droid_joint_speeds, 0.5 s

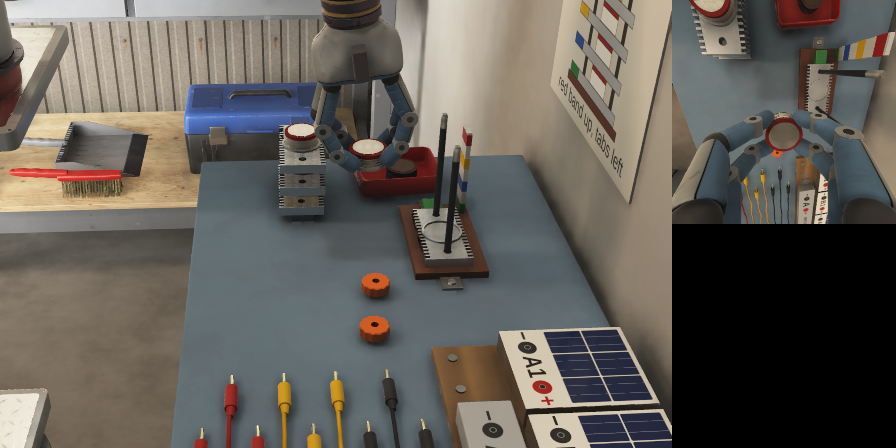R joints 24 32 112 6 29 -30, 733 -212 990, 14 -1 -99, 99 1 14, 19, tips 19 -18 146, 18 17 146, -18 18 146, -18 -19 146. Torso joints 500. Camera 630 -1082 1455, 7 84 -54, 100 -7 1

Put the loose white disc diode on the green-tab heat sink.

[-0.17, 0.13, -0.50, -0.08, 0.37, 0.26, 0.97, 0.000, 0.000, 0.000, 0.000, 0.000, 0.000, 0.000, 0.000, 0.000, 0.000, 0.000, 0.000, 0.000]
